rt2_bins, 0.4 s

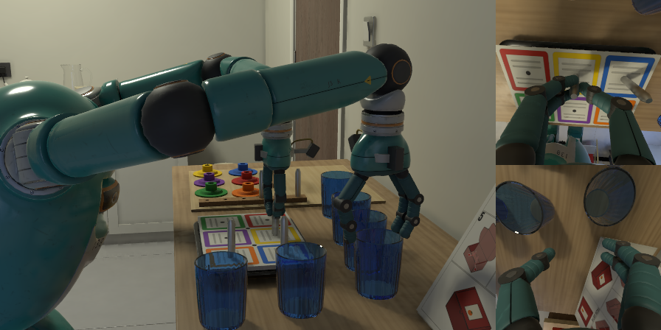R 585 -388 139, -1 3 -100, 97 25 0, 70, tips 0 -44 145, 12 43 146, -12 43 146. L 486 -94 84, 0 3 -100, 0 -100 -3, 0, tips 0 8 144, 12 -8 144, -12 -9 145. Base. Camera 294 -1209 436, 12 97 -22, 99 -13 -1

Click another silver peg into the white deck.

0 128 128 128 128 128 128 114 128 128 128 128 128 128 128 128 128 127 128 128 128 128 128 254 128 128 128 128 128 128 128 128 128 128 128 128
